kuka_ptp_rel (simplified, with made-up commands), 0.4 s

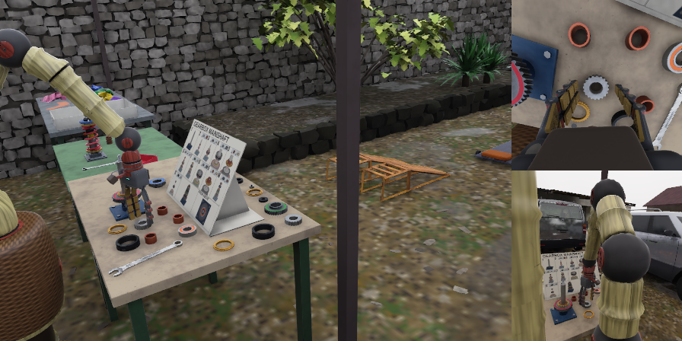R joints 14 7 32 105 0 36 -37, 494 -118 38, -1 0 -100, 39 -92 0, 77. Torso joints 104. Base. Camera 319 -1499 670, 38 86 -35, 90 -43 -7

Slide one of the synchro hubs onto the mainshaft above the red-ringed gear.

PTP_REL {A1 -0.02, A2 0.39, A3 0.35, A4 -0.04, A5 0.00, A6 -0.71, A7 0.02}
GRIP(65.4)
